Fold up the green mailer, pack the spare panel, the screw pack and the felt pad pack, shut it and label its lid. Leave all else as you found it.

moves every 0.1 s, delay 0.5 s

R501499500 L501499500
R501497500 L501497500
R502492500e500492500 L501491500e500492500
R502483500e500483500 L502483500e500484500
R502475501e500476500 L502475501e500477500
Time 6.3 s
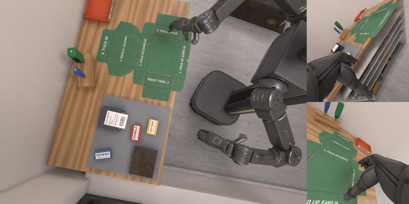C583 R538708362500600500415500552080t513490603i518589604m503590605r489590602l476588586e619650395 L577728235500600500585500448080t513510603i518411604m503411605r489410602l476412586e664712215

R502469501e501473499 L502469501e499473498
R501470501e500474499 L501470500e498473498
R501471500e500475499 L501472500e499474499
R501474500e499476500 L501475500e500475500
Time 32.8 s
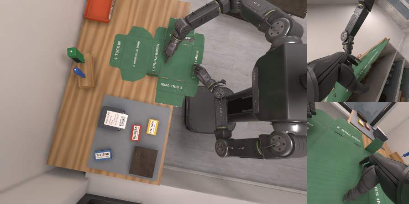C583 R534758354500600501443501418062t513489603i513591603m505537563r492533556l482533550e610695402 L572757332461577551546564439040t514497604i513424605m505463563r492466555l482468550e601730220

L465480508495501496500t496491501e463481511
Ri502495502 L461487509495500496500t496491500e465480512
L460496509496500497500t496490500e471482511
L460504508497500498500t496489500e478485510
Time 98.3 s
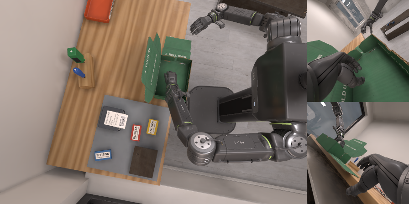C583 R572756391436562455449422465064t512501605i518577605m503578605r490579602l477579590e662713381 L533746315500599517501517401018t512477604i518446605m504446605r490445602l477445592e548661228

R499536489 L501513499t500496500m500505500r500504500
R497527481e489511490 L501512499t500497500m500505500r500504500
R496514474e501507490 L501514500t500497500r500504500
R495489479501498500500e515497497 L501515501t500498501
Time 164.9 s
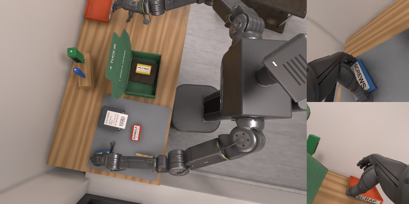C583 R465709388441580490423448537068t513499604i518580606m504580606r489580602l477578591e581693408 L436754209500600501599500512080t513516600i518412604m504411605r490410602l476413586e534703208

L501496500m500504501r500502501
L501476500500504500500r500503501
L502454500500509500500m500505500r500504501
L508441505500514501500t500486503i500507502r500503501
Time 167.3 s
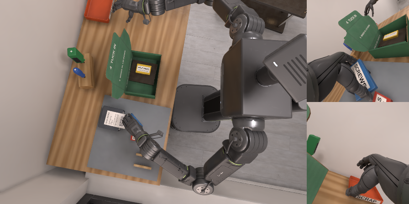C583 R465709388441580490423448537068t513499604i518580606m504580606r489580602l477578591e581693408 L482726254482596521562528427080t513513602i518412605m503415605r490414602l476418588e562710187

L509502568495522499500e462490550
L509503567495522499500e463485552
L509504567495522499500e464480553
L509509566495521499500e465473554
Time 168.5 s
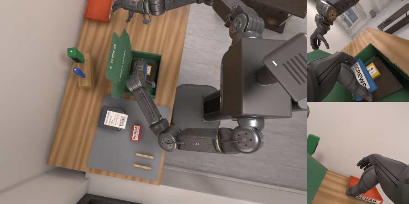C583 R465709388441580490423448537068t513499604i518580606m504580606r489580602l477578591e581693408 L493736325502600507487507401080t512512602i518412605m503415605r490414602l476418588e526702237

hold
hold
Lt498492502i500506502m500505501r500502500l501501501
Lt499497501i500502501m500501500r500501500l500500501
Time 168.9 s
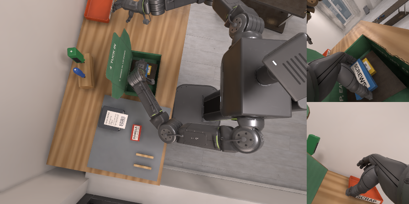C583 R465709388441580490423448537068t513499604i518580606m504580606r489580602l477578591e581693408 L493748328501600500485500401080t514511603i517411604m503414605r490414602l476418588e527703243

Lt500501500i500499500m500499500r500499500l500500499
Lm500498500r500498500l500499499
Lt501500500i500498499m500498500r500497500l500500499
L501500498t500501500i500498499m500497500r500497500l499495497
Lt500503499i500494497m500495498r500495498l499488493
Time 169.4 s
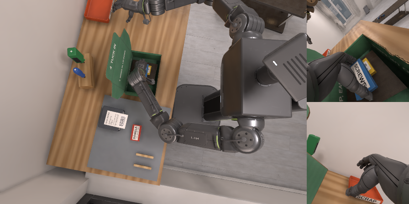C583 R465709388441580490423448537068t513499604i518580606m504580606r489580602l477578591e581693408 L493748328500600500485500401080t514512602i518412605m504414606r490414602l476418588e527703243

Lt499508495i500489493m500489495r500490495l499483489
Lt499511493i500487491m500489493r500488493l497480484
Lt498512491i500486489m500484488r500483489l498486487
Lt498509491i500489491m500489491r500489492
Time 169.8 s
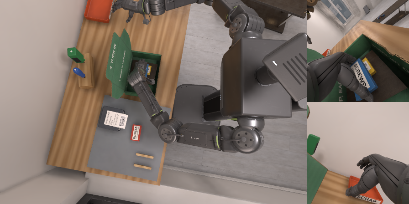C583 R465709388441580490423448537068t513499604i518580606m504580606r489580602l477578591e581693408 L493748328500600500485500401080t514515602i518410604m504413606r490413602l477419590e527703243

Li500494495m500490493r500492494
Lr500496496
Lt501501499l499497496
Lm500499499
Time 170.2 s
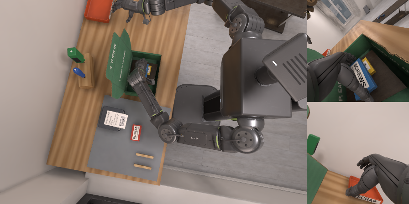C583 R465709388441580490423448537068t513499604i518580606m504580606r489580602l477578591e581693408 L493748328500600500485500401080t513523597i518401598m504403601r490403598l476406581e527703243

Lt501500500
L501496499l499497496
L501481499
L501464499e488483495
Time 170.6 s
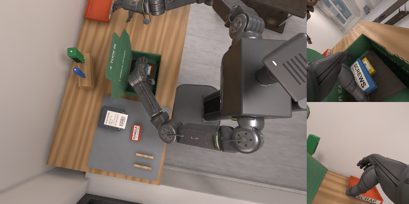C583 R465709388441580490423448537068t513499604i518580606m504580606r489580602l477578591e581693408 L493748328500600500485500401080t511531589i518390590m504390592r490391589l475399575e527703243

L501452499l499497496e481471492
L501451499e479465491
L501465499e485474495
L501482499e493487499
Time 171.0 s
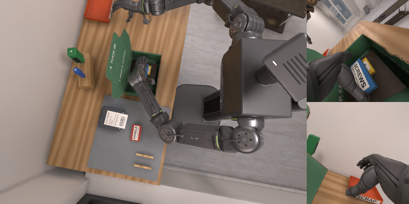C583 R465709388441580490423448537068t513499604i518580606m504580606r489580602l477578591e581693408 L493748328500600500485500401080t512531589i518390590m504389591r490389588l475398574e527703243

Le498496501
hold
hold
hold
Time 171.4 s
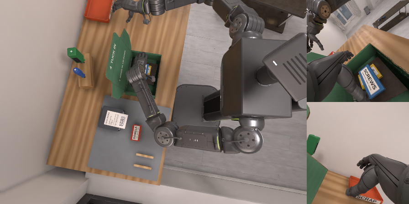C583 R465709388441580490423448537068t513499604i518580606m504580606r489580602l477578591e581693408 L493732328500600500485500401080t512531589i518390590m504389591r490389588l474396572e522695240

Lt500498502i500502503m500501501r500501501
Lt500493507i501508508m501506505r499516507l500505505
Lt501487511i502518513m501514510r500557503l503534517
Lt502483511i502517511m502514511r501570481l507563504
Lt503486508i501514507m501516510r502557461l507564476
Lt499491504l505539462
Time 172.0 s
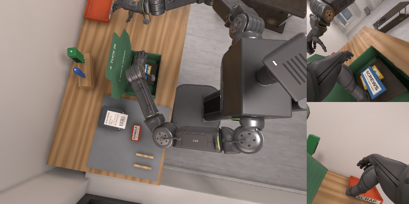C583 R465709388441580490423448537068t513499604i518580606m504580606r489580602l477578591e581693408 L493729328500600500485500401080t512531589i518390590m504389591r490389588l474396571e520691239

Li500503501l501511473
Ll500501490
L501498498501499500500t499496501i500506501m500503500r500500498l500499496
L501493493503494502500t500491502i500513502m500508500
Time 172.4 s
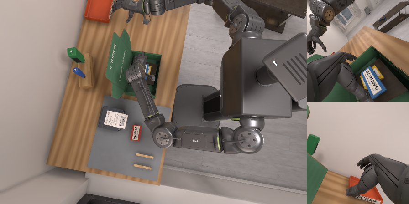C583 R465709388441580490423448537068t513499604i518580606m504580606r489580602l477578591e581693408 L493730328500600500485500401080t513520599i520404601m505400600r490441592l478429589e520691239

L501487488506487503500t500488501i500515501m500512500
L502482484508483505500t500487500i500513500m500512500l501500500
L503480482510481505500t500489500i500510500m500512500
L503480483510481505500t500489500i500511500m500512500
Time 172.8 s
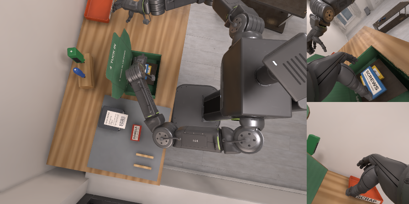C583 R465709388441580490423448537068t513499604i518580606m504580606r489580602l477578591e581693408 L493730328500600500485500401080t513511603i520411604m505410605r491466557l482468552e520691239

L502480483510481505500t500487500i500510500m500512500
L502480484509481505500t500489500i500505500m500511500
L502481484509480505500t500496500i500504500m500505500
L501480484509480505500t500497500m500504500
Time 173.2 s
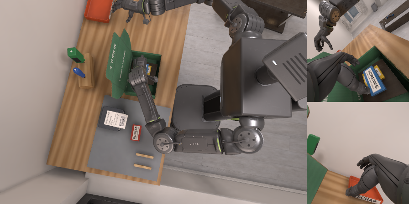C583 R465709388441580490423448537068t513499604i518580606m504580606r489580602l477578591e581693408 L493727326498600504494504400066t513501605i520425606m505420605r491466556l482467550e521693232

L500479485510481505500i500503500
L496477487510481505500t501493499i500504499m500504499r500500498l500500498
L493475490509481505500t500499500i500501500m500501500r501500500l500501500
L486471495509481505500i500499500
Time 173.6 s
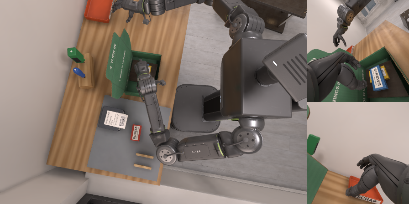C583 R465709388441580490423448537068t513499604i518580606m504580606r489580602l477578591e581693408 L493719319487598515520517404036t512485605i520438605m505436605r491466556l482467550e524696221

L480466499509481505500m500499500r500500501l500500501
L474463504509480506500t500501500m500499500
L470461506509480506500e489494525
L468459508509480506500e488491528
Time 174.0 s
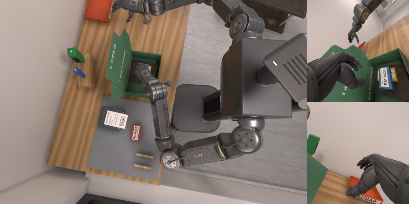C583 R465709388441580490423448537068t513499604i518580606m504580606r489580602l477578591e581693408 L493711315477595522541530414029t513482604i520441605m505440605r491466555l482467550e528699215

L467458508510481506500e487488530
L467458508510481506500e485482528
L466461509509481505500e481470522
L460471509508483505500e481466519
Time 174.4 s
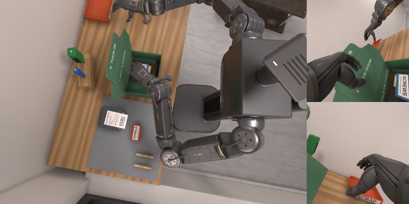C583 R465709388441580490423448537068t513499604i518580606m504580606r489580602l477578591e581693408 L485700314466590526558542430029t513482605i520440605m505440605r492466556l482467550e528701219

L456483509506487504500e487474519
L466492506503492503500e493485514
hold
hold
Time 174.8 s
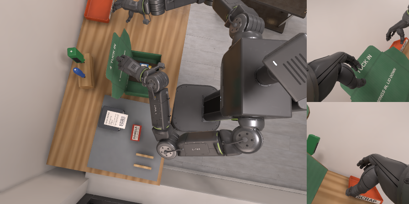C583 R465709388441580490423448537068t513499604i518580606m504580606r489580602l477578591e581693408 L473685317454585526569553451030t513482604i520440605m505440605r491466556l482467550e523697229

hold
hold
L502506498t500497500i500503500m500503500
L502511499t500495500i500505500m500505500
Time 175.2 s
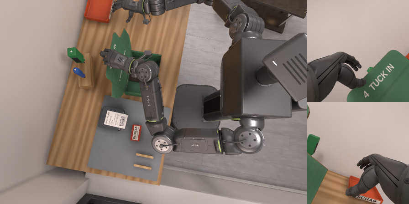C583 R465709388441580490423448537068t513499604i518580606m504580606r489580602l477578591e581693408 L458678320446581524574559468030t513482604i520440605m505440605r491466556l482467550e518687235

L503514499t500495500i500505500
L504514498t500495500i500505500m500505500
L504515498t500496500i500505500m500505500
L504514498t500496500i500505500m500505500
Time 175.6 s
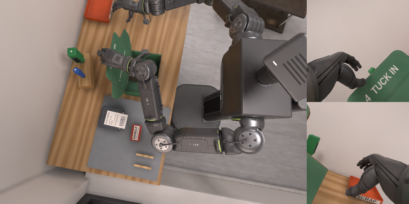C583 R465709388441580490423448537068t513499604i518580606m504580606r489580602l477578591e581693408 L457677321445580523574560469030t513482604i520440605m505440605r491466556l482467550e518687236

L503509499t500496500i500506500m500505500
L502504499t500496500i500506500m500505500
Lt500501500i500501500m500505500
Lm500505500
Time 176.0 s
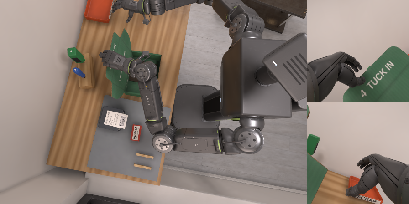C583 R465709388441580490423448537068t513499604i518580606m504580606r489580602l477578591e581693408 L458682321445580523574560469020t513477604i520445605m505445605r491466556l482467550e519689235

Lm500505500
L501500499t500496499i499506498m500501499
L505500498501500502500t501487496i499509497m500504497r500500498l500500498
L510500497502500504500t502479493i498513496m499507495l501500498
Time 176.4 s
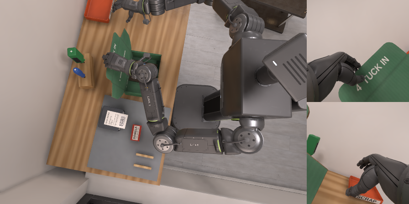C583 R465709388441580490423448537068t513499604i518580606m504580606r489580602l477578591e581693408 L458685320445580523574560469011t513473605i520449606m505451605r491466556l482467550e520692234

L514500496504500508500t502477491i498513495m499508495r500500497
L517501496505500511500t502479492l501499498
L520504495506500514500r500500498l501500498
L521508495507500517500r500500498
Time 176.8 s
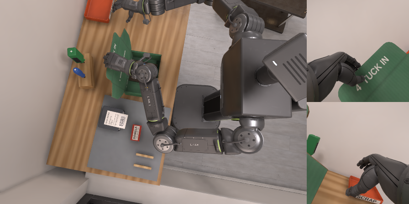C583 R465709388441580490423448537068t513499604i518580606m504580606r489580602l477578591e581693408 L458686321445580523574560469009t513474604i520449606m505456605r491466556l482467550e520692234

L521513495508501518500i497512496m501508496r500500498l500500498e521528487
L521517495508501518500t501483493i497514495r500500498l500500498e523528488
L519521496507501518500t501486494m500510494r500500498e524528490
L516522497506500516500e524526493
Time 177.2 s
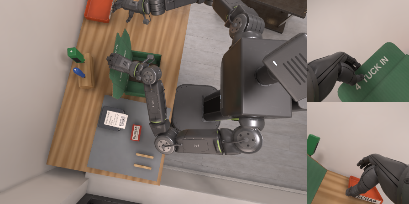C583 R465709388441580490423448537068t513499604i518580606m504580606r489580602l477578591e581693408 L462686320439575526569566471003t513470604i520451605m504457604r492466553l482467548e522696232

L510517499504500511500t500490496m497512493r500499498l500499498
L505511499
hold
hold
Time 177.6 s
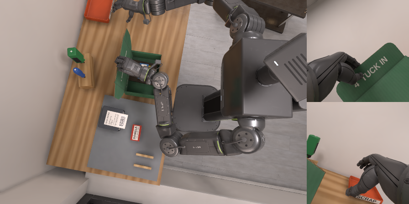C583 R466709388441580490423448537068t513499604i518580606m504580606r489580602l477578591e581693408 L469687318425558532554582478000t513465602i520450606m506455605r492466551l482467546e529705228

Lt501488495i498510497r500499499l500499499
hold
L501504500t501491496i498507497m497510495
L508509498500500501500t500497499i499502499m499503499l500501500
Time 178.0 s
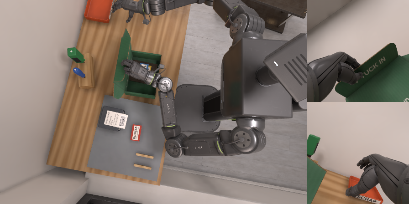C583 R465709388441580490423448537068t513499604i518580606m504580606r489580602l477578591e581693408 L473692318417544535541590483000t513465602i520453605m508455604r492465549l482466544e535712226

L514516497501500501500t500501500i500499499m500499500r500501501
L514523496501500501500t500501500i500499500m501499500l500501501
L509526497t500502500i500499499m501499499
L503527498499500499500t500503500i500499500m500499499
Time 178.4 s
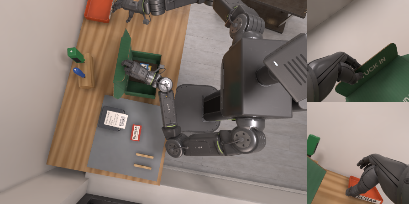C583 R465709388441580490423448537068t513499604i518580606m504580606r489580602l477578591e581693408 L473692318417544535540590483000t513465603i520454605m507456604r492465548l482465543e535712226

L499527500499500498500t500507501i500495500m500495499r500500501l501500501e505504499
L496525500498500496500t500515501i500488500m500489499r500501502l501501503
L494523500498500495500t500523501i500482499m498484499r500501505
L493519500498500495500t499522501i500477498m495480498l500501505
